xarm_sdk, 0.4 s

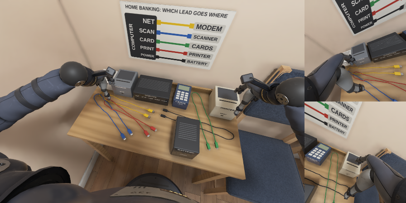R 482 -289 251, 3 13 -99, 96 -26 0, 96, tips 15 -12 123, 23 106 124, 6 106 125, -10 41 66, -21 39 60. L 488 265 223, 2 -13 -99, -98 -19 0, 75, tips 15 -2 125, 24 -91 126, 6 -93 125, -10 -40 66, -21 -39 60. Base. Head 9 54. Camera 122 11 684, 58 9 -81, 15 -99 0
right.set_servo_cartesian([482.2, -288.6, 250.7, -179.8, -7.9, 74.7])
right.set_gripper_position(850)
right.move_thumb(15.0, -12.3, 123.0)
right.move_index(23.2, 105.5, 124.3)
right.move_middle(6.1, 106.3, 125.3)
right.move_ring(-9.7, 40.5, 66.3)
right.move_little(-21.1, 39.1, 60.0)
left.set_servo_cartesian([487.5, 265.4, 223.0, 179.8, -7.9, -78.9])
left.set_gripper_position(664)
left.move_thumb(15.1, -1.9, 124.5)
left.move_index(23.7, -90.7, 125.5)
left.move_middle(5.9, -93.1, 125.3)
left.move_ring(-10.1, -40.2, 66.3)
left.move_little(-21.5, -39.4, 59.7)
base.move(0.0, 0.0, 0.0)
head.move(8.6, 54.4)

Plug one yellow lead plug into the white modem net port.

right.set_servo_cartesian([482.6, -288.8, 250.5, -179.8, -7.9, 74.7])
right.move_thumb(14.9, -12.0, 123.1)
right.move_index(22.6, 105.6, 124.3)
right.move_middle(5.4, 106.3, 125.3)
right.move_ring(-9.8, 40.7, 66.2)
right.move_little(-20.5, 38.4, 60.5)
left.set_servo_cartesian([507.7, 190.9, 150.2, 179.9, -7.7, -92.5])
left.set_gripper_position(347)
left.move_thumb(15.1, -20.3, 124.4)
left.move_index(23.8, -71.5, 125.7)
left.move_middle(5.9, -73.0, 125.3)
left.move_ring(-10.2, -40.1, 66.7)
left.move_little(-21.0, -39.1, 60.2)
head.move(8.5, 54.4)
